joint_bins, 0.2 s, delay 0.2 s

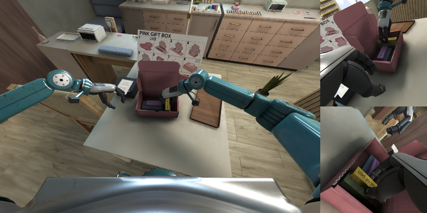R joints 65 31 -70 91 78 -53 -38, 507 -41 837, 14 5 -99, 9 99 7, 17, tips 15 30 124, 21 62 126, 4 63 126. L joints 58 63 -60 106 100 -51 -16, 458 209 894, -18 -26 -95, -65 75 -8, 36, tips 15 -21 124, 21 -72 126, 4 -73 125. Torso joints 280. Base. Head 0 56. Camera 150 0 1323, 56 0 -83, 0 -100 0

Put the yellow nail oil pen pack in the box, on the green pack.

128 128 128 128 127 128 128 6 128 128 128 128 128 128 128 128 128 128 128 128 128 128 128 128 98 128 128 128 128 128 128 128 128 128 128 128 128 128 128 128
